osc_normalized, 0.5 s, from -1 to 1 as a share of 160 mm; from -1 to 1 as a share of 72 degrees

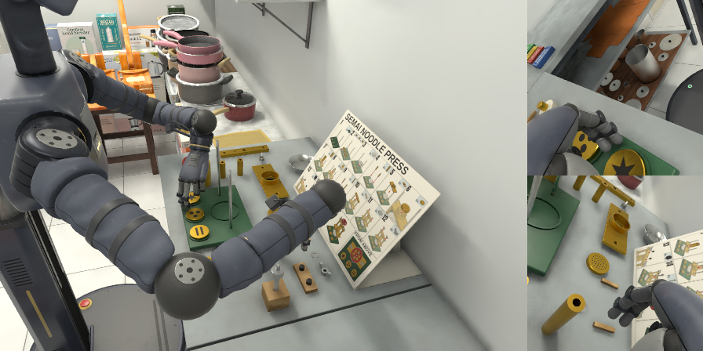R 557 -266 92, 0 0 -100, 29 96 0, 62, tips 15 8 125, 24 85 126, 6 85 126, -10 40 66, -21 39 60. L 336 36 35, 0 1 -100, 54 84 0, 59, tips 15 -10 125, 24 -84 126, 6 -84 125, -10 -42 64, -22 -39 58. Base. Camera 224 -850 726, 29 76 -57, 94 -34 4

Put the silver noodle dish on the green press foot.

[0.000, 0.000, 0.000, 0.000, 0.000, 0.000, -0.30, 0.000, 0.000, 0.000, 0.000, 0.000, 0.000, 0.000, 0.000, 0.000, 0.000, 0.000, 0.000, 0.000, 0.000, 0.000, 0.042, 0.136, 0.563, -0.046, 0.016, 0.183, -0.24, 0.000, 0.000, 0.000, 0.000, 0.000, 0.000, 0.000, 0.000, 0.000, 0.000, 0.007, 0.009, 0.005, 0.000, 0.006, 0.000, 0.000, 0.000]
